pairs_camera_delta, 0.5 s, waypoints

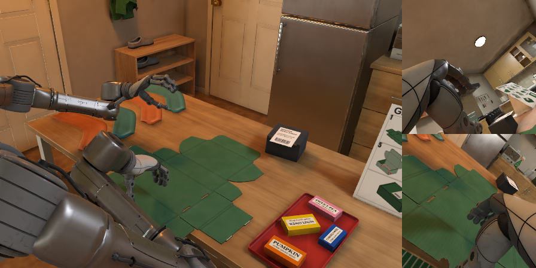R -161 157 1010, 1 84 55, 64 -43 64, 89, tips 10 -2 134, 25 103 135, 6 103 135, -11 105 131. L -118 -128 1266, 87 49 1, -41 73 54, 63, tips 12 -11 134, 25 -91 135, 7 -91 135, -11 -91 131. Base. Camera 700, 3 -86 -50

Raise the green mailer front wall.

R: position x=+26 y=+5 z=-5 rotation rx=+8.6 ry=+6.8 rz=-5.1 grip=-1 thumb thumb_x=+0 thumb_y=+1 thumb_z=+0 middle middle_x=+0 middle_y=+0 middle_z=+0 ring ring_x=+0 ring_y=+0 ring_z=+0 | L: position x=+37 y=+25 z=+37 rotation rx=+1.3 ry=-11.2 rz=+3.3 grip=+16 thumb thumb_x=-1 thumb_y=+7 thumb_z=+0 index index_x=+0 index_y=-8 index_z=+0 middle middle_x=+0 middle_y=-9 middle_z=+0 ring ring_x=+0 ring_y=-8 ring_z=+0 | base forward=+0 left=+0 turn_left=+0.0
